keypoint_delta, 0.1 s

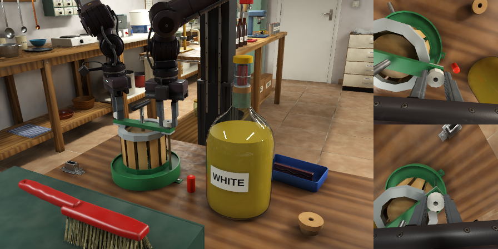R -219 322 956, 0 100 0, -46 0 89, 29. L -61 322 871, 0 100 0, 96 0 -30, 29. Base. Camera 511, -1 36 93, 100 3 0

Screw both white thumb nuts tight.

R498500500478500504523499495 L500500500480500487518500513 B500500500
